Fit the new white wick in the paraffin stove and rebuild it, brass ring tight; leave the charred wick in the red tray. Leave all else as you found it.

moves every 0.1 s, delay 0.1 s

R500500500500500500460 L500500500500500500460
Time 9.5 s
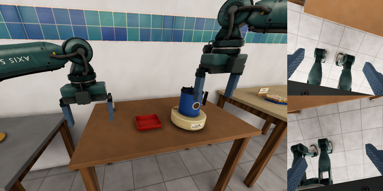C523 R555535323500600500596500527110e605494269 L458555321501600500597499526110e404511270 E485522

R500499500500500500460 L496500507500500500460
R500497500500500500460 L491500518500500500460
R500497500500500500460 L489500523
R500499500500500500460 L490500521500500501500
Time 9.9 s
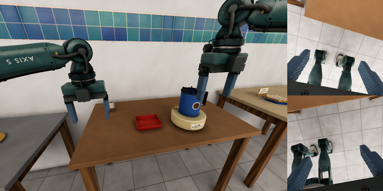C523 R555534323500600500596500527086e605494269 L456555326501600500597499526087e405512271 E485522

R500500500500500500460 L493500514
R500500500500500500460 L497500506
R500500500500500500467
L500500500
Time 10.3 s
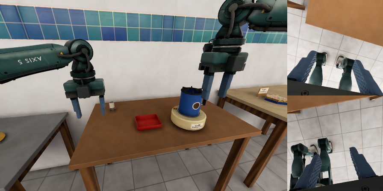C523 R555534323500600500596500527050e605494269 L453555331500600500597500526070e408513273 E485522

hold
hold
B502499499
B508495497
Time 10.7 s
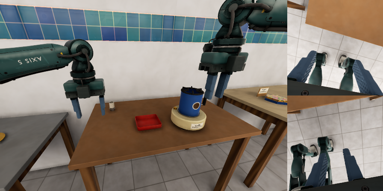C523 R555534323500600500596500527030e605494269 L453555331500600500597500526070e408513273 E485522

B516489495
B525484492
B532479490
B538475488
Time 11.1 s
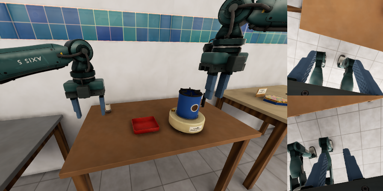C523 R555534323500600500596500527030e604494268 L453555331500600500597500526070e407513271 E485522

B543471486
B548468484
B552466483
B554464482
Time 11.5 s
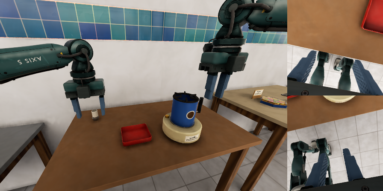C523 R555534323500600500596500527030e605494269 L453555331500600500597500526070e408513273 E485522

B554464482
B554464482
B554464482
B552465483
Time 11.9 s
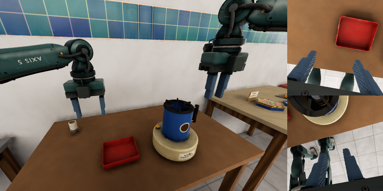C523 R555534323500600500596500527030e603494266 L453555331500600500597500526070e406513269 E485522

B548468484
B543471485
B538475487
B532479489
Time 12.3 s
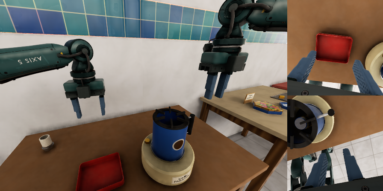C523 R555534323500600500596500527030e604494267 L453555331500600500597500526070e407513270 E485522

B525484492
B517489495
B509494497
hold
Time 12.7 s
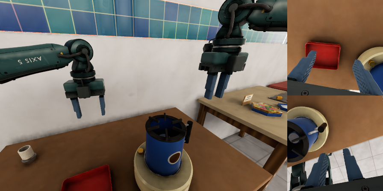C523 R555534323500600500596500527030e604494268 L453555331500600500597500526070e407513272 E485522

hold
hold
hold
hold
hold
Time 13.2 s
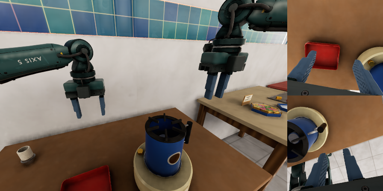C523 R555534323500600500596500527030e605494269 L453555331500600500597500526070e408513273 E485522

E501501
E506516
E516540
E524560
E525563
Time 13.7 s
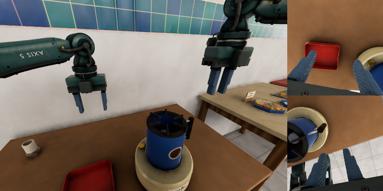C527 R557532322500600500597500524030e606492267 L456553333500600500597500524070e409511275 E486526

E518545
hold
hold
hold
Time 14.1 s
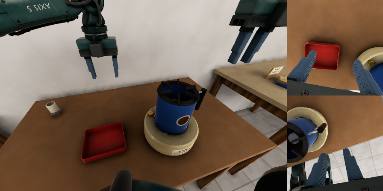C539 R566527319500600500599500516030e609486259 L466548338500600500599500515070e414506285 E491539

hold
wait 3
R501500500
R503499499500502501500
R506499498501505501500
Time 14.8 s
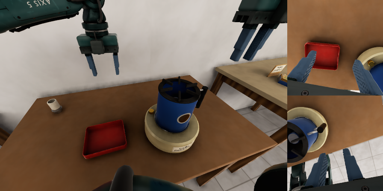C540 R566526318500600500599500515030e609486259 L466547338500600500599500514070e414505286 E491539

R508498497501507501500
R511498496501509502500
R514497495502511503500
R516498494502512504500e511508485
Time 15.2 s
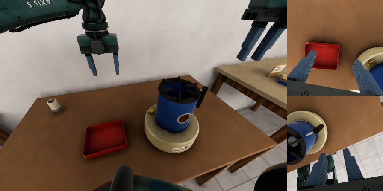C540 R571525317497600502600503503030e612488256 L466547338500600500599500514070e414505286 E491539

R517499493501514505500e511509484
R518499492501516506500
R518501492501517506500
R518502491500517507500
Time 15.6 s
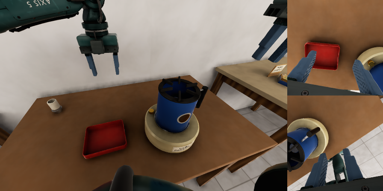C540 R578525314490599506597511480030e618493249 L466547338500600500599500514070e414505286 E491539

R516504491500518508500e515521485
R515506491499519509500e515523486
R512507492498518510500e514525489
R509509493497518511500
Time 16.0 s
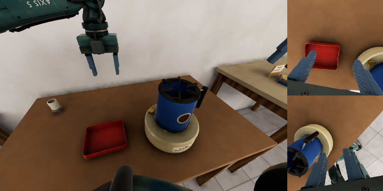C540 R585527310479597509586523454030e625503243 L466547338500600500599500514070e414506286 E491539

R506511494496517511500
R502511495496516511500
R498511497495515511500e510534505
R493511499494513511500e508535510
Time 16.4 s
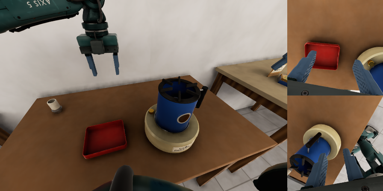C540 R587531307465593512566534433030e630516241 L466547338500600500599500514070e414505286 E491539

R488510501493512510500e505531514
R484508502492511509500e502526519
R481506503492509507500e500524523
R478504503493508506500e498521526
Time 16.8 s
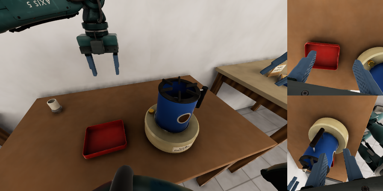C540 R581535308453588509547534419030e633530247 L466547338500600500599500514070e414505286 E491539

R474501502493507504500e495517528 Le500500500
R472498502493506503500e493513531
R469496502493505501500e490506533 Le499499499
R470495501494505499500e489501532
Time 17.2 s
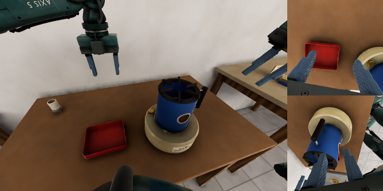C540 R569536309449586505537527411030e631538259 L466548338500600500599500514070e414506286 E491539

R471493499496505497500e488496530 Le500498499
R471492497496505496500e487491528 Le500499498
R473491496497505494500e486486526
R475491496498505493500e485484525
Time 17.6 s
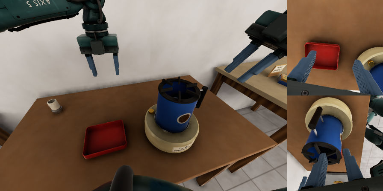C540 R556533308454589502532519407030e626536273 L466547338500600500599500514070e414505285 E491539

R476493495499505493500e485484522
R477494495500505492500e484481520
R478496495500505491500e483478518
R479498495500504490500e482476516
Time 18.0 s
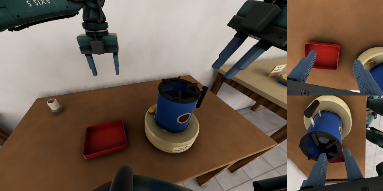C540 R546530306466594504526514405030e619529283 L466547338500600500599500514070e414505285 E491539

R480501496500502489500e480477516
R482504498500501488500e479478515
R485506499500500489500e481481512
R488506499500499490500e483483509
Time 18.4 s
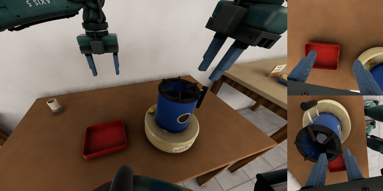C540 R538531305483598505525509404030e610518290 L466547338500600500599500514070e414505285 E491539

R491506499499499491500e485487508
R492505499499499493500e487489506
R494504500500499494500e490491504
R496503500500500496500
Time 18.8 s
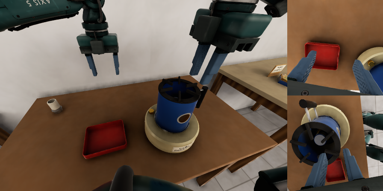C540 R534533304496600504528505404030e603512294 L466547338500600500599500514070e414505285 E491539

R498501500500500498500
hold
hold
R501515500e507500494
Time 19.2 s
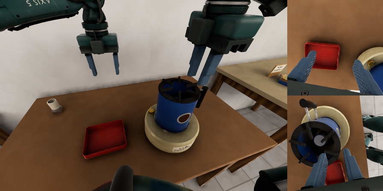C540 R533534304499600504528504404030e601510295 L466547338500600500599500514070e414505285 E491539

R501531500501500500500e513499489
R501539500e513504491
R500542500e510511497
R500539500
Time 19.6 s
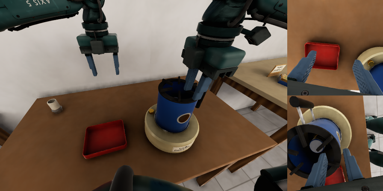C540 R534547304499600504528504404030e605511292 L466547338500600500599500514070e414505285 E491539

R500534500
R500525500
R499516500
R500508500
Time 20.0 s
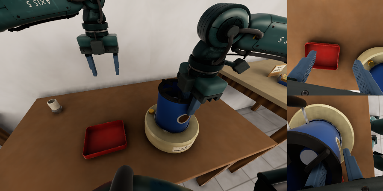C540 R534561304499600504528504404030e607517292 L466548338500600500599500514070e414505285 E491539

hold
hold
R500499500500500500470
hold
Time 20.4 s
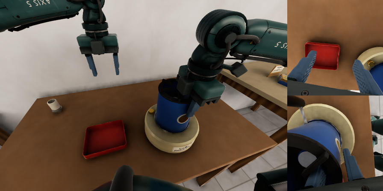C540 R534562304499600504528504404029e608518293 L466548338500600500599500514070e414505285 E491539

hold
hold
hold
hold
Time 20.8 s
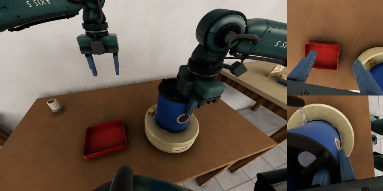C540 R534562304499600503528504404016e608518293 L466548338500600500599500514070e414505285 E491539

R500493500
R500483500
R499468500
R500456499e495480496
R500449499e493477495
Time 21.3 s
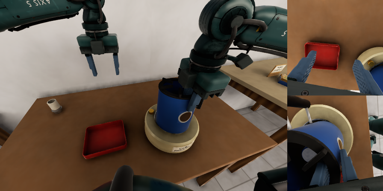C540 R533552304499600504528504404021e606513292 L466547338500600500599500514070e414505285 E491539

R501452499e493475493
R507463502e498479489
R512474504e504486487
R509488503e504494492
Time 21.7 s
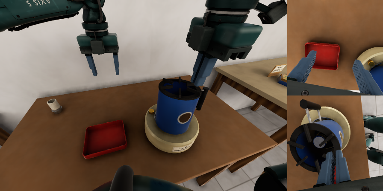C540 R535535304499600505528505404001e605505289 L466547338500600500599500514070e415505285 E491539

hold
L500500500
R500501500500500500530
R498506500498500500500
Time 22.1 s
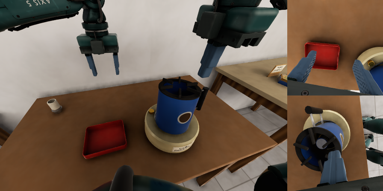C540 R537531305499600504528505404000e605504287 L466547338500600500599500514070e414505285 E491539

R496512499496501501500
R495516499495501501500
R495517499496501501500
R494517500496501501500
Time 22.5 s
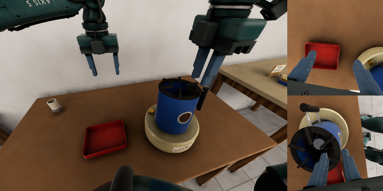C540 R535537305498600499527499404030e605506289 L466547338500600500599500514070e414505285 E491539

R495516500496501501500
R496520498497501500500
R498525497498500500500
R498529498e505509501
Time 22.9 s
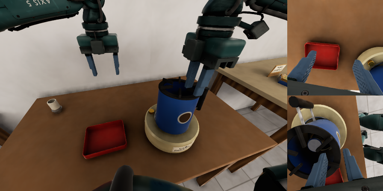C540 R533544304497600494526495403030e605509290 L466547338500600500599500514070e414505285 E491539

R499531498
R499526497
R500518498
R500509499
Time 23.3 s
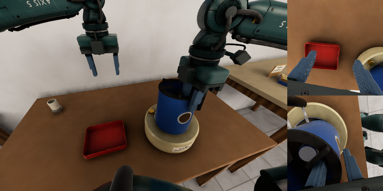C540 R533557303497600493526494404030e607513291 L466548338500600500599500514070e414505285 E491539

R500503500
hold
R500500500500500500470
hold
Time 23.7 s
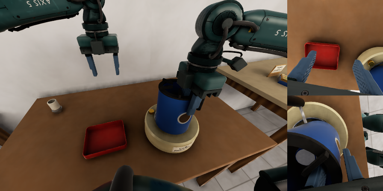C540 R533559303497600493526494404030e607515291 L466548338500600500599500514070e414505285 E491539

hold
hold
hold
hold
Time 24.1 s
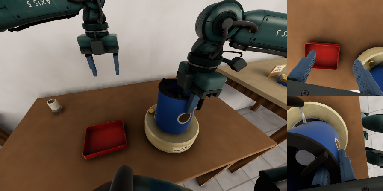C540 R533559303497600493526494404016e607515291 L466548338500600500599500514070e414505285 E491539

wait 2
R500492501
R500482500501500500500
R500468500
R500456500503500500500
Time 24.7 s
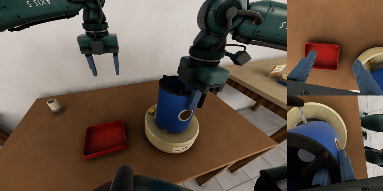C540 R533554302497600493526494404016e607513291 L466548338500600500599500514070e414505285 E491539

R500450500e492477494
R501451500502500500500e493478493 L502500499
R509462504502500500500e498487493 L512502496
R520475509502500499500e507493488 L524504492
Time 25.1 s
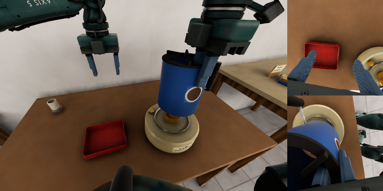C540 R534534303497600495526496403016e604505289 L467547338500600500599500514070e415505285 E491539

R535487515502500499500e519497479 L537507488
R545497520e526506476 L545508486
R549507522502501500500e526517481 L548509485
R548516522503501500500e525524484 L549509485
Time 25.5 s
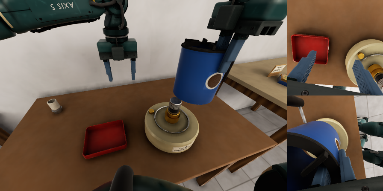C540 R550530310497600496526497403016e610504282 L484551332500600500599500514070e422504288 E491539

R542525520e523526485 L548508485
R538533517502500499500e520527486 L548509484
R536538517e518527485 L548509484
R533540516502500499500 L547509485
